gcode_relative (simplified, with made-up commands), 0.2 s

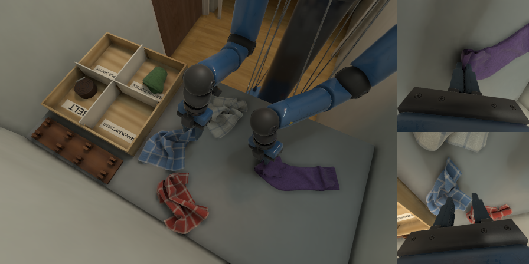R 442 -274 116, 24 -5 -97, 23 97 1, 39. L 422 -8 33, 12 30 -94, 34 88 33, 7. Base. Camera 660 -139 731, -33 -17 -93, -36 93 -4

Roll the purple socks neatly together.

T2 G91 G1 X-1.3 Y-1.3 Z-1.6 A1.3 B-0.4 C-0.1 S21.8
